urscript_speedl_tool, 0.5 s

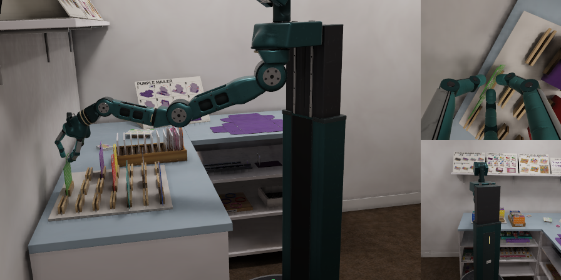R -541 462 1584, -41 91 11, 91 39 15, 21, tips 0 -19 152, 16 9 152, -17 10 152. Base. Camera 603, -1 26 97, 100 4 0

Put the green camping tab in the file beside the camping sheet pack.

speedl(in_tool([-0.002, 0.001, 0.009, 0.00, 0.00, 0.00]), a=5)
rq_move(255)
set_thumb([0.000, 0.012, 0.000])
set_index([-0.013, -0.008, 0.000])
set_middle([0.011, -0.008, 0.000])
set_base([0.000, 0.000, 0.000])
